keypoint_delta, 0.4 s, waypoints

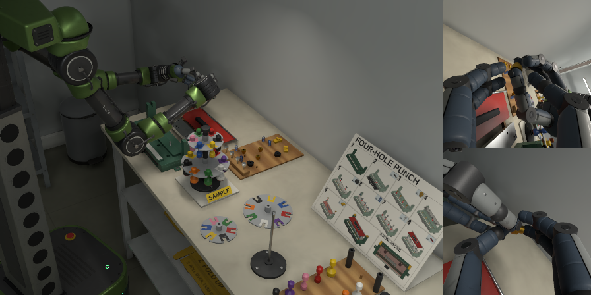R -33 1058 1942, 25 23 94, 86 -50 -11, 8, tips 0 -13 145, 12 10 146, -12 14 147. L -51 1064 1949, 95 12 -30, -7 -84 -53, 30, tips 0 24 145, 12 -23 146, -12 -23 146. Base. Camera 2038, 1 58 81, 100 -2 0

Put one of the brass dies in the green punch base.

R500499500504498499496503500t500503499i500499499m500496499 L509502496501504503500495497t500496499i500502500m500502500 B500500500
